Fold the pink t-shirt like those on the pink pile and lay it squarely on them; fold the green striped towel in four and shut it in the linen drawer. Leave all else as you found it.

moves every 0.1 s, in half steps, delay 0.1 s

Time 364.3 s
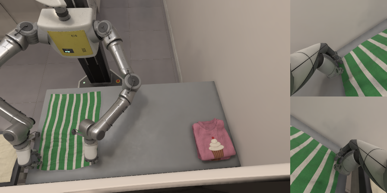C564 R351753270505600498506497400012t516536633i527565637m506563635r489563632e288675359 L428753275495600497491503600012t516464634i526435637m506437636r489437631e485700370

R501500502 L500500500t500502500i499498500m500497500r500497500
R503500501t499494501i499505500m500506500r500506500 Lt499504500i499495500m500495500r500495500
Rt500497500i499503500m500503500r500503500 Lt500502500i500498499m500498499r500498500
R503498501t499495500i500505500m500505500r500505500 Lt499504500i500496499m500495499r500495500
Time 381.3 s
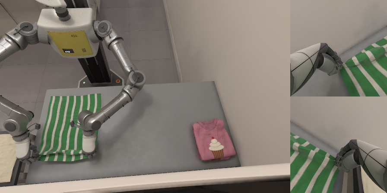C564 R352744275506599487506486401000t518548631i523563635m506561635r489557632e281673363 L427743281496599486491514599000t519450631i524439635m507441634r489445632e492696373

R498478520t503525487 L498476520t502476487
R498474520498498501500t503525487 L497474523498502501500t502476487
R497472523t503525487 L500472523t502476487
R497470525497500499500t503525487 L501470525497500499500t502476487
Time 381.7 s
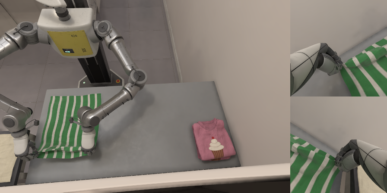C564 R352739278506599485507485401000t518548631i523563635m506561635r489557632e278670365 L426739284496599484491516598000t519451631i524439635m507441634r489445632e495694374

R499470529t503525487 L498468527t502476487
R496470528497500499500t503525487 L497468530497500499500t502476487e508496505
R499468529t503525487 L498470532t502476487
R498468532498500501500t503525487 L499472533t502476487
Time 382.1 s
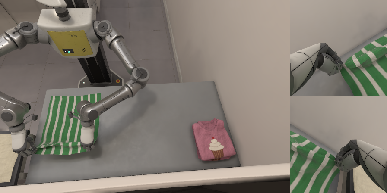C564 R351734283507598483507483402000t518548631i523563635m506561635r489557632e274667368 L426733289496598482491518598000t519451631i524439635m507441634r489445632e498692375

R499470533498500501500t503525487 L499468533497502499500t502476487
R497470534t503525487 L497468534t502476487
R496470535497500499500t503525487 L497470537t502476487
R496470535t503525487e488480514 L499472536500500500500t502476487
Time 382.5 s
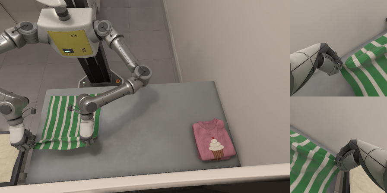C564 R351728290506598482507481402000t518548631i523563635m506561635r489557632e271664371 L426727296496598480492519598000t519451631i524439635m507441634r489445632e501689377

R496472535t503525487 L500472538497500499500t502476487
R499472536498500501500t503525487 L500472538t502476487
R499474536t503525487 L500472538t502476487
R499474536t503525487 L499474536500500500500t502476487
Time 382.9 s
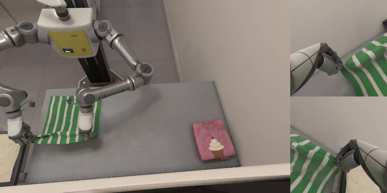C564 R350722296507598480507480402000t518548631i523563635m506561635r489557632e267660375 L426722303496598479492521597000t519451631i524439635m507441634r489445632e503686379

R497476534500498500500t503525487 L499476536t502476487
R499478536t503525487 L499478536498502501500t502476487
R497480534497500499500t503525487 L499480533t502476487
R498482532t503525487 L499482533499500498500t502476487
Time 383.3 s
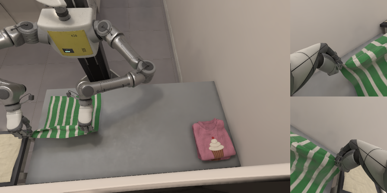C564 R349717303507598479508479403000t518548631i523563635m506561635r489557632e264658378 L425717310496597478492522597000t519451631i524439635m507441634r489445632e506683380

R499484529t503525487 L500484531t502476487
R498484527t503525487e498484508 L499486529t502476487
R499486526t503525487 L499486526t502476487
R500488523t503525487 L500488523t502476487
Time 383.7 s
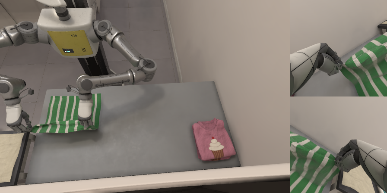C564 R349714309507597478507478403000t518548631i523563635m506561635r489557632e262656381 L425714316497597477492522597000t519451631i524439635m507441634r489445632e507681381

R499492517t503525487 L500492516t502476487
Rt503525487 L501496509500502500500t502476487
R499496503t503525487 Lt502476487
Rt503525487 L499498503t502476487
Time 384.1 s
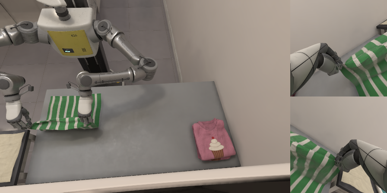C564 R349713312507597478507478403000t518548631i523563635m506561635r489557632e261654382 L425712319497597477492522597000t519451631i524439635m507441634r489445632e508680382

Rt503525487 Lt502476487
Rt503525487 Lt502476487
R501498502t503525487 L501498502t502476487
R502498499t503525487 L502498499t502476487 B499500500
R501498497t503525487 L501498497t502476487 B498500500
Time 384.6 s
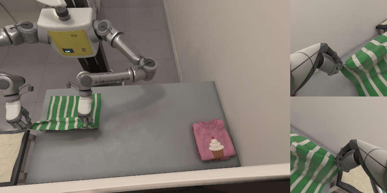C564 R349713312507597478507478403000t518548631i523563635m506561635r489557632e261654382 L425712319497597477493522597000t519451631i524439635m507441634r489445632e508680382

R500498496t503525487 L501498495t502476487 B496500500
R500498496t503525487 L501498495t502476487 B495500500
R500498493t503525487 L500498493t502476487 B495500500
R501498490t503525487 L501498490t502476487 B494500500
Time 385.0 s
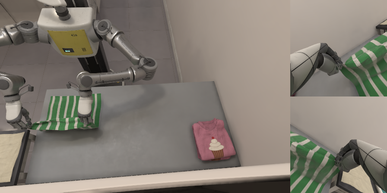C564 R349713312507597479507478403000t518548631i523563635m506561635r489557632e262654383 L425712319496597478493522597000t519451631i524439635m507441634r489445632e507680383

R502498487t503525487 L502498487t502476487 B493500500
R502498485t503525487 L502498485t502476487 B491500500
R502496485t503525487 L502496485t502476487 B491500500
R501498483t503525487 L501498483t502476487 B490500500
